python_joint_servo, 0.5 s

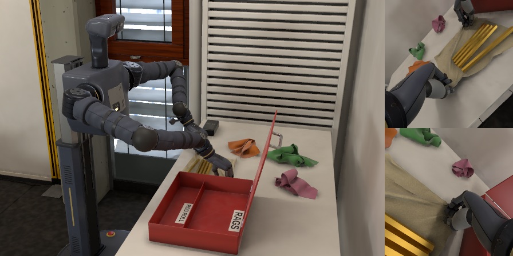R joints 78 15 -105 85 -140 57 -101, 591 24 814, 2 2 -100, 97 22 3, 6, tips 15 37 123, 21 58 125, 4 58 125, -12 53 122, -28 55 109. L joints 72 74 -109 134 18 -53 78, 405 247 823, 3 -1 -100, -98 17 -3, 0, tips 15 -40 125, 21 -51 126, 4 -49 125, -13 -47 121, -27 -49 109. Torso joints 679. Base. Camera 1031 -1624 1747, -31 87 -38, 94 33 0
right.servo_j([1.362, 0.264, -1.825, 1.487, -2.451, 0.997, -1.770])
right.gripper.move(0.006)
right.move_thumb(0.015, 0.037, 0.123)
right.move_index(0.021, 0.058, 0.125)
right.move_middle(0.004, 0.058, 0.125)
right.move_ring(-0.012, 0.053, 0.122)
right.move_little(-0.028, 0.055, 0.109)
left.servo_j([1.253, 1.289, -1.905, 2.337, 0.319, -0.921, 1.363])
left.gripper.move(0.000)
left.move_thumb(0.015, -0.040, 0.125)
left.move_index(0.021, -0.051, 0.126)
left.move_middle(0.004, -0.049, 0.125)
left.move_ring(-0.013, -0.047, 0.121)
left.move_little(-0.027, -0.049, 0.109)
torso.move(0.679)
base.move(0.000, 0.000, 0.000)

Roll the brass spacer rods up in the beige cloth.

right.servo_j([1.381, 0.273, -1.819, 1.512, -2.433, 1.016, -1.774])
right.gripper.move(0.009)
right.move_thumb(0.015, 0.035, 0.124)
right.move_index(0.021, 0.059, 0.125)
left.servo_j([1.253, 1.292, -1.906, 2.340, 0.318, -0.921, 1.362])
left.move_thumb(0.016, -0.053, 0.121)
left.move_index(0.020, -0.043, 0.123)
left.move_middle(0.004, -0.046, 0.124)
left.move_little(-0.027, -0.050, 0.109)
